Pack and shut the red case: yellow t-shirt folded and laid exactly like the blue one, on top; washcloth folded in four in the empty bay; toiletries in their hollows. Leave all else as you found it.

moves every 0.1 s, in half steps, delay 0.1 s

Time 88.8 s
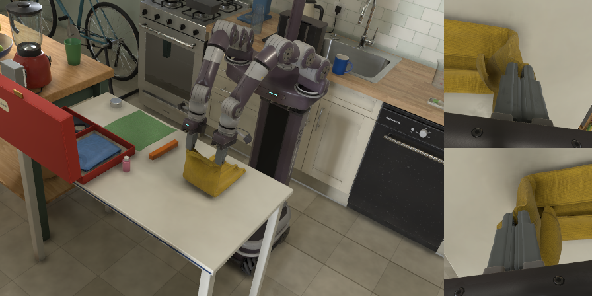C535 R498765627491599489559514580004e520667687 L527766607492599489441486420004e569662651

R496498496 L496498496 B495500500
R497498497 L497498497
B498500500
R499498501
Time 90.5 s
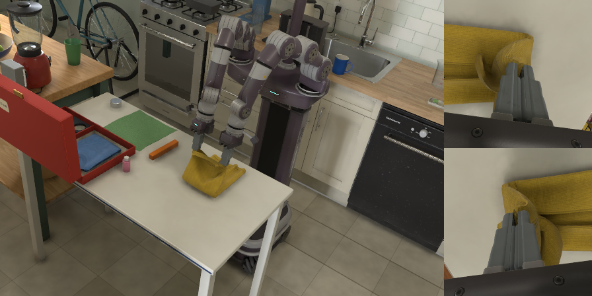C535 R504773637485597479557526578004e525662690 L534774617486597479443475422004e570660656

R522524532490500507500 L522526534491500508500
R523526533491500505500 L522526534490500507500
R525528535491500505500 L526530539491500505500
R523528536490500507500 L527532540491500505500
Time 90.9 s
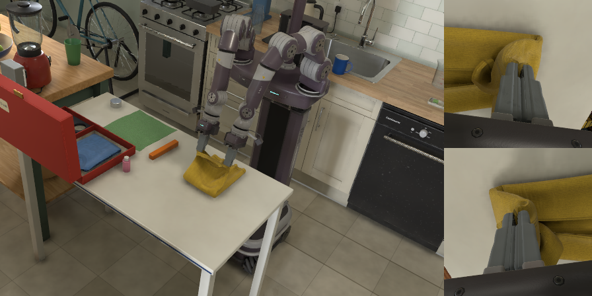C535 R509779643480594474556533576004e528663691 L538780624480594473444466424004e576665663

R523532539490500507500 L527534537491500505500
R518530536493500507500 L525528532493500504500
R513524529496500504500e509522521 L518522524496500504500e526530527
R511518523497502503500 L515518519494500503500e510514513
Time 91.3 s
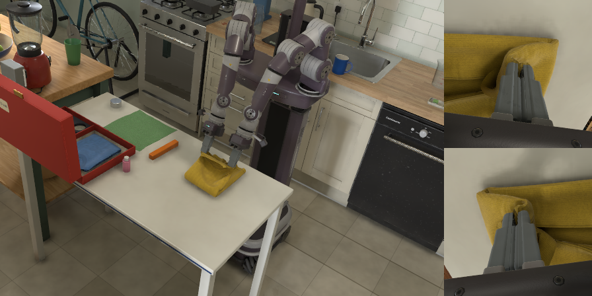C535 R513785649476591467553541574003e534671701 L543786631476591467446459427004e586675674

R511518520497502503500e504508504 L514518517494500503500e500506506
R512518522494500503500e506506500 L514518520494500503500e493504501
R514518523493500504500 L514518523496500504500e492504500
R515520524494500506500 L512520524494500506500e493510501
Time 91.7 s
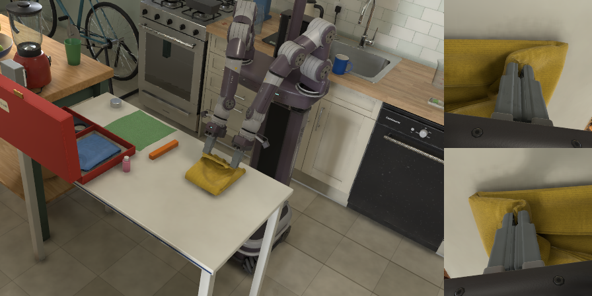C535 R516789653474590464553544572003e536673702 L545790634474589463447455428004e587677676

R515520524494500506500e508512509 L515522524494500506500e493512504
R512516519493500504500 L512516519494500506500e494510503
hold
R501502504 L501502504
